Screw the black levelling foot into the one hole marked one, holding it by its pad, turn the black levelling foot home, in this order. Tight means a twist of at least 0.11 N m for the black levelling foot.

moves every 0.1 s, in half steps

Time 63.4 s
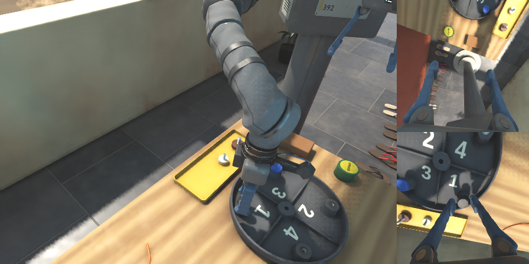C542 R540640340500600500482500402038e523558420 L611580407500600500414500551124e694514413

R500500500500356500500
R500500500500356500500
R500500500500356500500
R500500500500354500500
R500500500500354500500
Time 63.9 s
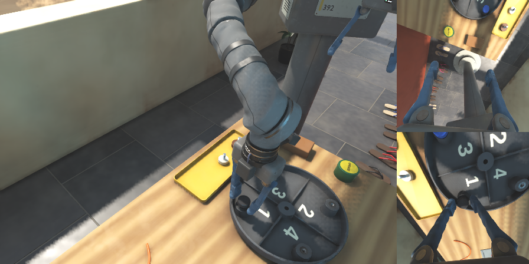C542 R541640341500600500574500433038e523556420 L611580407500600500414500551124e694514413

R500500500500356500500
R500500500500356498500
R500500500500356498500
R498500500500356500500
R500500500500356500500
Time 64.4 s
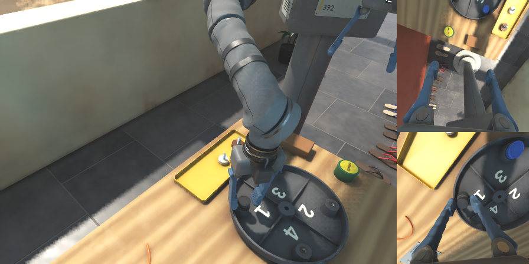C542 R540640341500600500596500528038e523554419 L611580407500600500414500551124e694514413

R500498500500356500500
R500500500500354500500
R500500500500354500500
R500500500500356500500
R500500500500356500500
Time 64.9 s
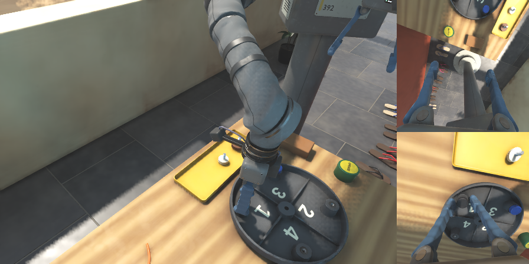C542 R540640340500600500527500596038e523552419 L611580407500600500414500551124e694514413

R500500500502356500500
R500500500502356500500
R500500500500356500500
R500500500500356498500
R500500500500362498500
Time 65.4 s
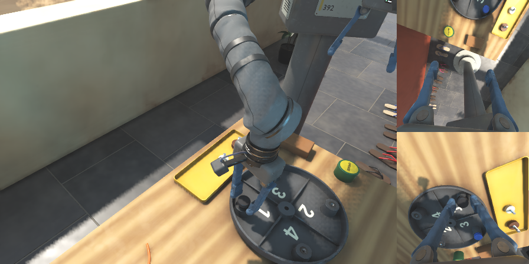C542 R541640341500600500432500574038e524551419 L611580407500600500414500551124e694514413

R498500500500400500500
R500500500500444500500
hold
hold
hold
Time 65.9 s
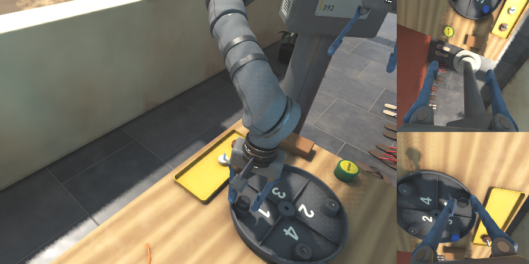C542 R540640340500600500407500537038e524551419 L611580407500600500414500551124e694514413

hold
R500500500500508500484
R500500500500522500500
R500500500500560500500
R500500500500600500500
R500500500500630500500
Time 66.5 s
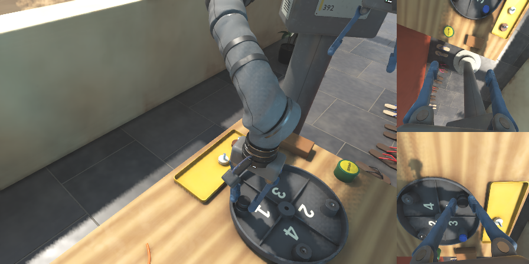C542 R541640340500600500420500560029e524551419 L611580407500600500414500551124e694514413

R500500500500642500500
R500500500500646500500
R500500500502648500500
R500500500502650500500
R500500500502650500500
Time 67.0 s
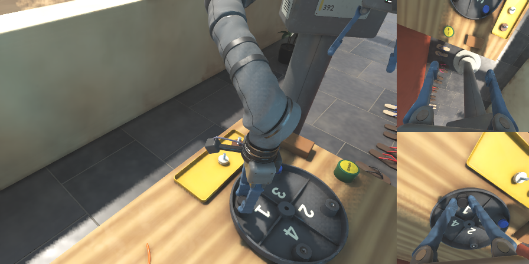C542 R541640340500600500510500600028e523552419 L611580407500600500414500551124e694514413

R500500502500648500500
R500500502502648500500
R500500502502648500500
R500500502502648500500
R500500502500648500500
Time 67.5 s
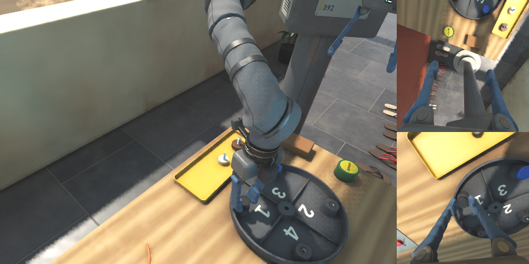C542 R540640340500600500591500542028e523554419 L611580407500600500414500551124e694514413

R500500502500648500500
R500500502500648500500
R500500502502650500500
R500500502500648500500
R502500502500648500500
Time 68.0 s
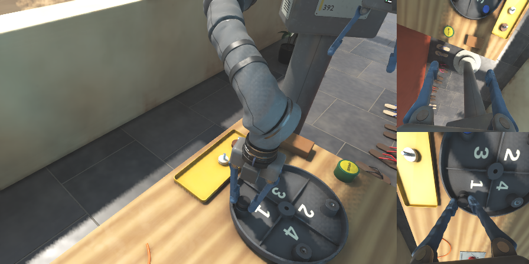C542 R540640340500600500582500443028e523555420 L611580407500600500414500551124e694514413

R502500502500648500500
R502500502500648500500
R502500502500648500500
R502500502500648500500
R502500502500648500500
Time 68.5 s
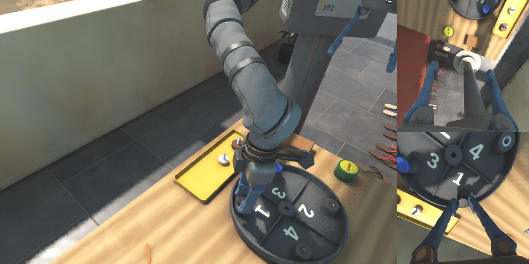C542 R540640340500600500492500400028e523557420 L611580407500600500414500551124e694514413

R502500502500648500500
R502500500500648500500
R502500500500648500500
R502500500500648500500
R502500500500642500500
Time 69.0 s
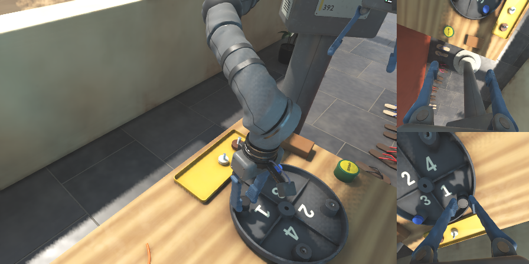C542 R540640341500600500410500456028e523560420 L611580407500600500414500551124e694514413

R502500500500604500500
hold
hold
hold
hold
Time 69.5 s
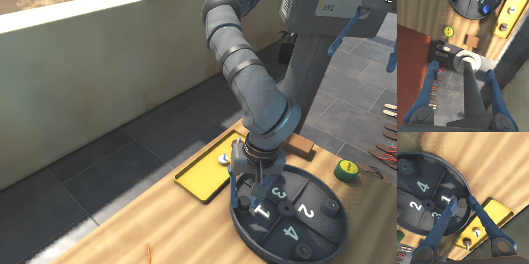C542 R540640341500600501400500500028e523561421 L611580407500600500414500551124e694514413

hold
R500500500500498500511
R500500500500494500500
R500500500500476500500
R500500500500452500500
R500500500500416500500
R500500500500386500500
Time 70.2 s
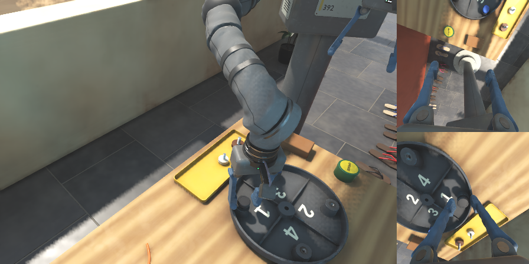C542 R541640341500600501402500478039e523560420 L611580407500600500414500551124e694514413

R500500500500366500500
R500498500500360500500
R500500500500356498500
R500500500500356498500
R500500500500356500500
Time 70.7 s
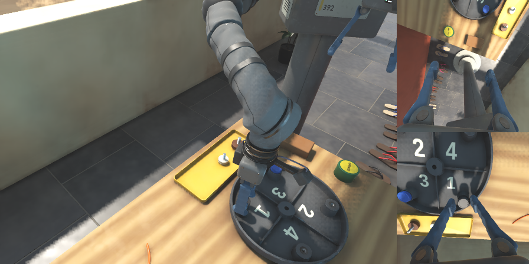C542 R541640341500600500463500407039e523558420 L611580407500600500414500551124e694514413

R500500500500356500500
R500500500500356500500
R500500498500356500500
R500500500500356500500
R500500500500356500500
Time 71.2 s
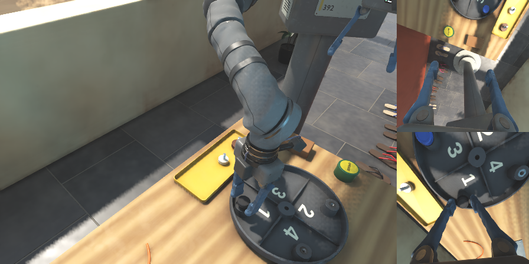C542 R541640340500600500559500419039e523556420 L611580407500600500414500551124e694514413

R500500500500354498500
R500500500500354498500
R500500500500354500500
R500500500500356500500
R500500500500356500500
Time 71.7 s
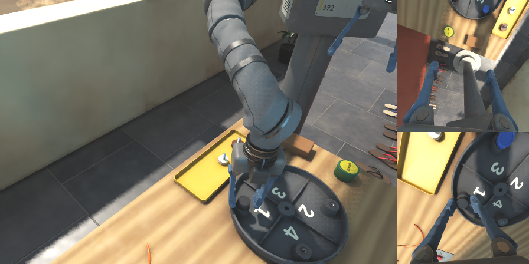C542 R541640340500600500600500508039e523554419 L611580407500600500414500551124e694514413

R500500500500356498500
R498498500500356500500
R498500500500356500500
R500500500500356500500
R500500500500356500500
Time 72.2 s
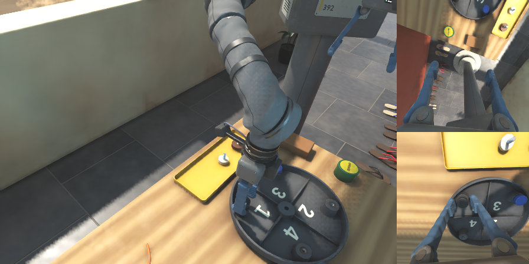C542 R540640340500600500546500589039e523553419 L611580407500600500414500551124e694514413

R500500500500356500500
R500500500500356500500
R500500500500354500500
R500500500502354500500
R500500500502356500500
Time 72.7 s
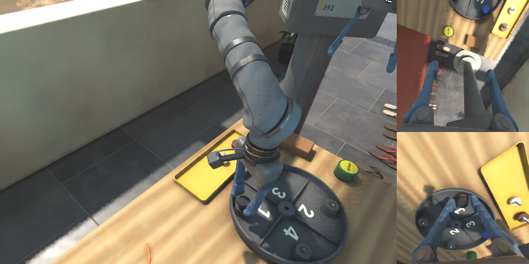C542 R540640341500600500448500586039e523552419 L611580407500600500414500551124e694514413

R500498500502364500500
R500500500500400500500
hold
hold
hold
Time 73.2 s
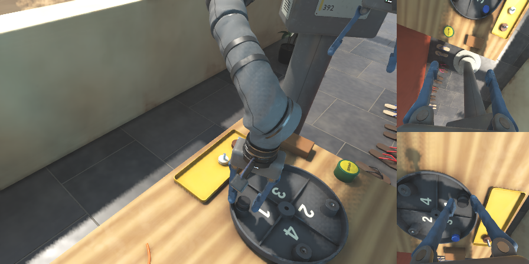C542 R541640340500600500407500538039e524551419 L611580407500600500414500551124e694514413

hold
hold
R500500500500508500483
R500500500500522500500
R500500500500560500500
R500500500500600500500
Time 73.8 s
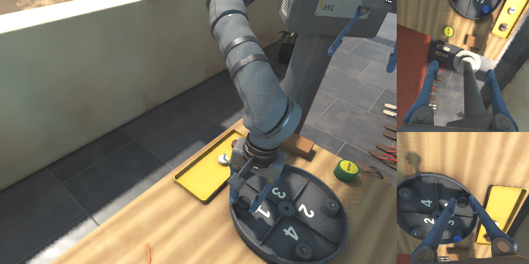C542 R540640340500600500412500548029e524551419 L611580407500600500414500551124e694514413

R500500500500630500500
R500500500500642500500
R500500500500646500500
R500500500500648500500
R500500500500648500500
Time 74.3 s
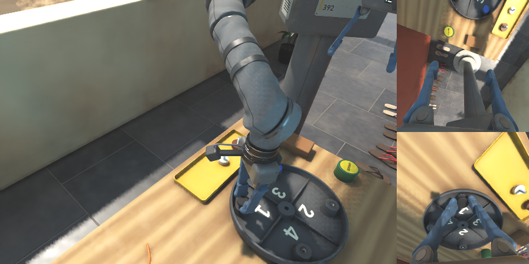C542 R541640340500600500489500599028e524552419 L611580407500600500414500551124e694514413

R500500500500648500500
R500500500500648500500
R500500502500648500500
R500500502500648500500
R500500502500648500500
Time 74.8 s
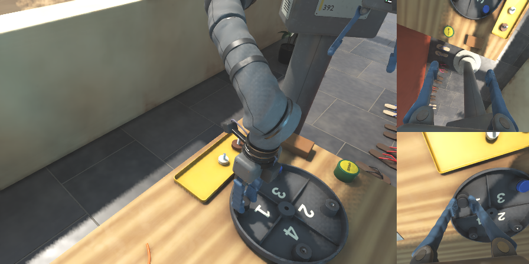C542 R541640340500600500580500560028e523554419 L611580407500600500414500551124e694514413

R500500502500648500500
R500500502500648500500
R500500502500648500500
R500500502500648500500
R500500502502648500500
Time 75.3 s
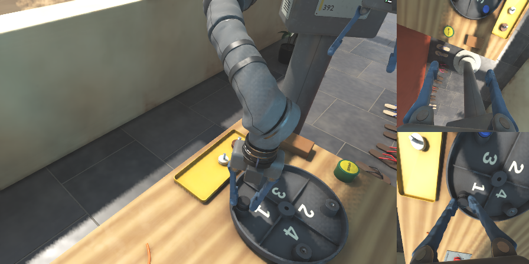C542 R540640340500600500592500462028e523555420 L611580407500600500414500551124e694514413

R500500502502648500500
R502500502502650500500
R502500502500648500500
R502500502500648500500
R502500502500648500500
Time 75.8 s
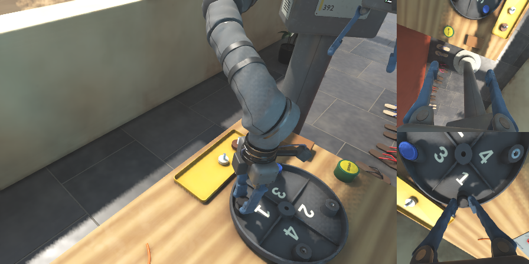C542 R540640340500600500513500401028e522557420 L611580407500600500414500551124e694514413

R502500502502648500500
R502500502502648500500
R502500500502648500500
R502500500500648500500
R502500500500648500500
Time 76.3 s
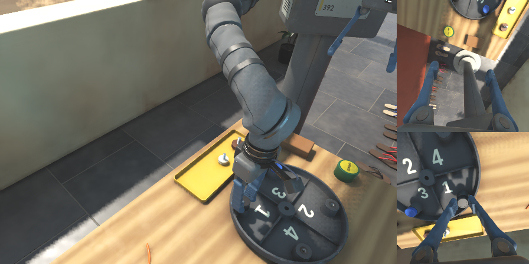C542 R540640340500600500421500438028e522559420 L611580407500600500414500551124e694514413

R502500500500640500500
R502500500500602500500
R500500500500558500500
hold
hold
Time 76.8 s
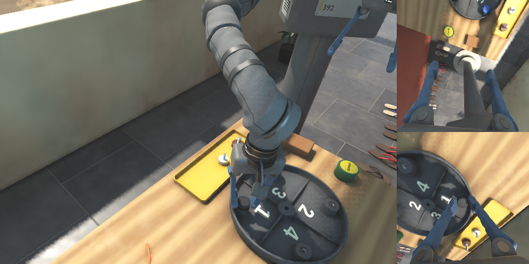C542 R540640341500600500400500499028e522561421 L611580407500600500414500551124e694514413

hold
hold
R500500500500498500511
R500500500500492500500
R500500500500474500500
R500500500500452500500
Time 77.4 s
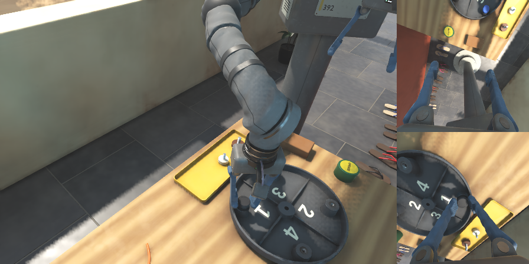C542 R540640341500600500400500495029e522561421 L611580407500600500414500551124e694514413

R500500500500418500500
R500500500500388500500
R500500500500366500500
R500500500500358500500
R500500500500356500500
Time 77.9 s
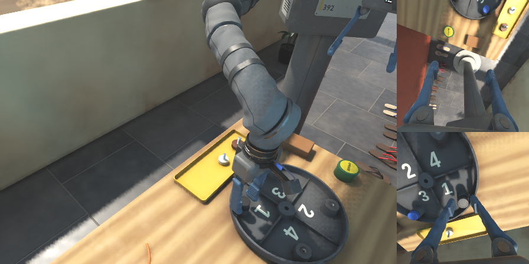C542 R540640341500600500430500429039e522559420 L611580407500600500414500551124e694514413

R500500500500356500500
R500500500502356500500
R500500500500356500500
R500498498500356500500
R500498500500356500500
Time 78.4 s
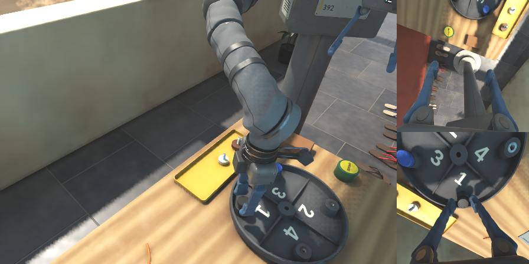C542 R540640340500600500523500403039e523557420 L611580407500600500414500551124e694514413

R500500500500356500500
R500500500500354500500
R500500500500354498500
R500500500500354500500
R500500500500356500500
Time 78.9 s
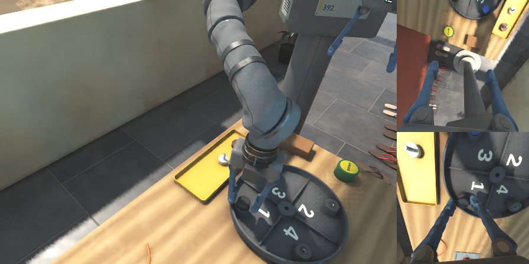C542 R540640340500600500595500469039e523555420 L611580407500600500414500551124e694514413

R500500500500356500500
R500500500500356500500
R500500500500356500500
R500500500500356500500
R500500500500356500500
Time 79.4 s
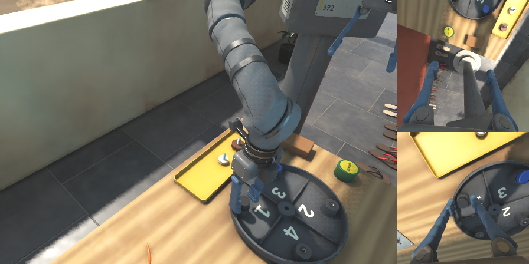C542 R540640340500600500577500564039e523553419 L611580407500600500414500551124e694514413

R500500500500356500500
R500500500500356500500
R500500500502356500500
R500500500502356500500
R500500500500354500500
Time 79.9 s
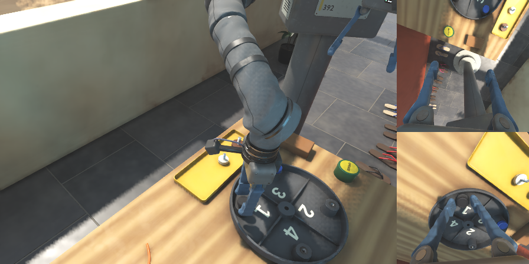C542 R541640340500600500486500599039e524552419 L611580407500600500414500551124e694514413

R500500500500354500500
R500500500500354500500
R500500500500364500500
R500500500500402500500
R500500500500444500500
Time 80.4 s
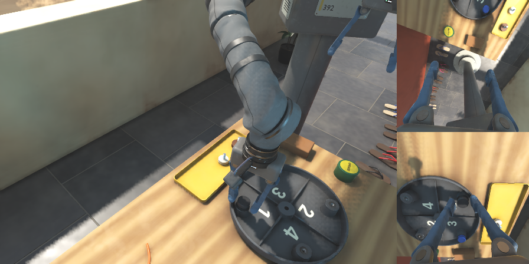C542 R541640341500600500409500542039e524551419 L611580407500600500414500551124e694514413

hold
hold
hold
hold
R500500500502508500483
R500500500502522500500
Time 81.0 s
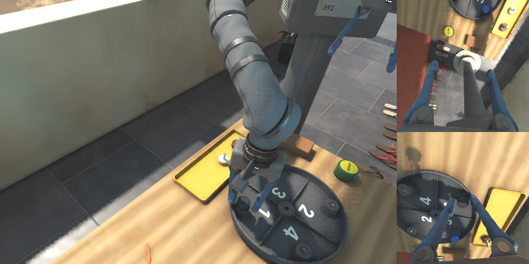C542 R540640340500600500407500537039e524551419 L611580407500600500414500551124e694514413

R500500500500562500500
R500500500500600500500
R500500500500630500500
R500500500500642500500
R500500500500648500500
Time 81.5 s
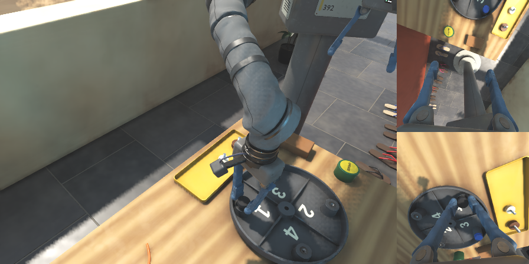C542 R540640340500600500449500586028e524552419 L611580407500600500414500551124e694514413

R500500500500648500500
R500500500500648500500
R500500500500648500500
R500500500500648500500
R500500502500650500500
